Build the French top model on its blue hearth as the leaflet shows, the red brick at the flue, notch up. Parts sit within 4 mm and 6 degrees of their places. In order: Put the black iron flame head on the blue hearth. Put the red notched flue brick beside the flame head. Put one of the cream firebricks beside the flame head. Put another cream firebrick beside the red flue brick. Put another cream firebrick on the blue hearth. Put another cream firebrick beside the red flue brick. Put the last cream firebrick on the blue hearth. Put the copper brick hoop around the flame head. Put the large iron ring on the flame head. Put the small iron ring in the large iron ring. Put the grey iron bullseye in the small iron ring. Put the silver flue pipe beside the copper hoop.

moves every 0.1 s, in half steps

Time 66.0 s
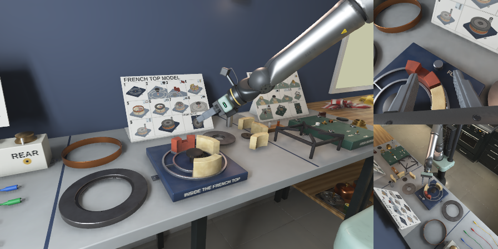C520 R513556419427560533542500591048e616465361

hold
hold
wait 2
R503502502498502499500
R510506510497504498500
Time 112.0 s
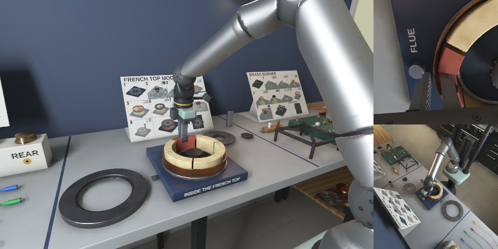C520 R496577421497600509541509409014e556477361

R495444491500502500506
R478442467500508500500
R457458438497516498506
R447482419496522499500
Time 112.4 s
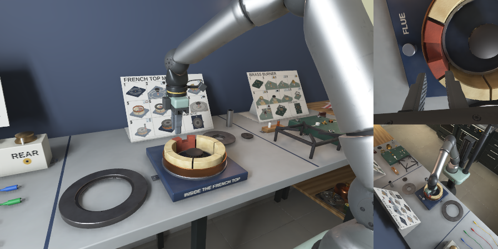C520 R490566411498600508533508406025e556473354

R443504414497526500506
R442514413496526499500
R438514410496524499507
R441514410496524499500
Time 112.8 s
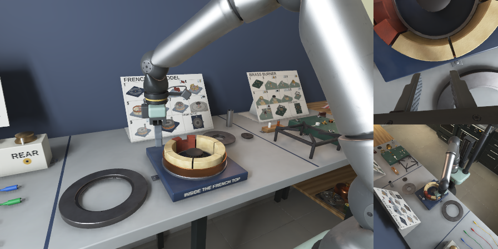C520 R477569392500600506514506401038e549472348

R441514413496526499506
R441512413497526500500
R440512412497524500506
R441514410497524500500
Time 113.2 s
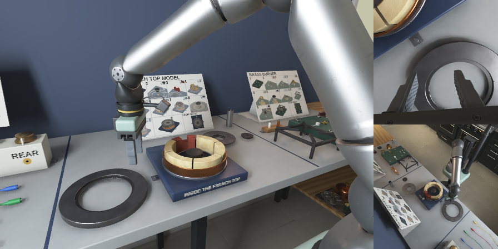C520 R463572372501600503494503400050e541473343

R440514412496524502506
R440512412496524502500
R440514412497524500506
R443514417497524500500
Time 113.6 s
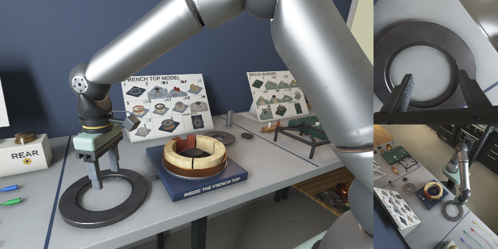C520 R452574354501600501478501402062e531476338

R449510426496522502500
R462508445498516503500
R476506463499510502500
R488502483
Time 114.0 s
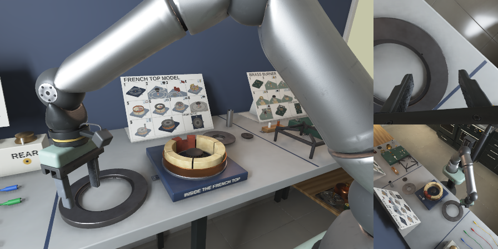C520 R443576341500600500465500406062e525479334

hold
hold
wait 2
R500498500
R499498502
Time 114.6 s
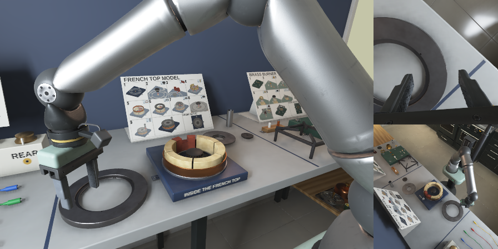C520 R443576341500600499465499406062e524479334

hold
hold
hold
R490524503
R482552506
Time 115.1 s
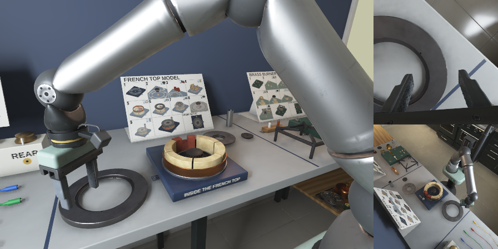C520 R442578341500600499465499406062e523480335

R477568510501502498500
R477568510
R485556506
R495538503
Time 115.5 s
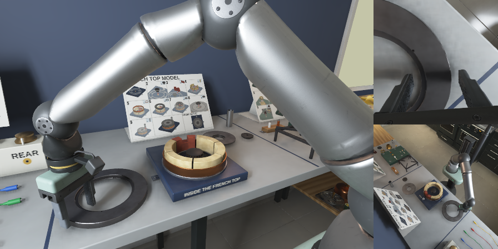C520 R438591343501600500464500407062e515488337

R498518499
hold
R500500500500500500503
R500500500500500500468
hold
